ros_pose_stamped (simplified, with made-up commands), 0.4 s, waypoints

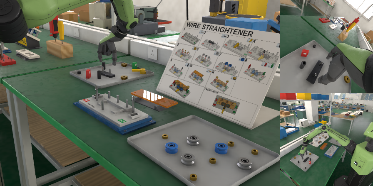R 506 -469 69, -1 3 -100, 76 65 1, 46, tips 15 5 125, 15 88 126, 6 43 75, -10 40 66. Base. Camera -846 -386 423, 92 -16 -35, -17 -99 1
pose: {position: {x: 0.5061, y: -0.4695, z: 0.0693}, orientation: {x: -0.416, y: -0.909, z: -0.011, w: 0.009}}
gripper: {position: 0.0455}
thumb: {thumb_x: 0.0152, thumb_y: 0.0054, thumb_z: 0.1247}
index: {index_x: 0.0155, index_y: 0.0885, index_z: 0.1258}
middle: {middle_x: 0.0062, middle_y: 0.0434, middle_z: 0.0746}
ring: {ring_x: -0.0101, ring_y: 0.0402, ring_z: 0.0662}
base: {forward: 0.0000, left: 0.0000, turn_left: 0.000}

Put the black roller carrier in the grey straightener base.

pose: {position: {x: 0.4950, y: -0.4630, z: 0.0319}, orientation: {x: -0.457, y: -0.889, z: -0.014, w: 0.014}}
gripper: {position: 0.0457}
thumb: {thumb_x: 0.0153, thumb_y: 0.0050, thumb_z: 0.1249}
index: {index_x: 0.0155, index_y: 0.0886, index_z: 0.1258}
middle: {middle_x: 0.0062, middle_y: 0.0434, middle_z: 0.0747}
ring: {ring_x: -0.0101, ring_y: 0.0402, ring_z: 0.0663}
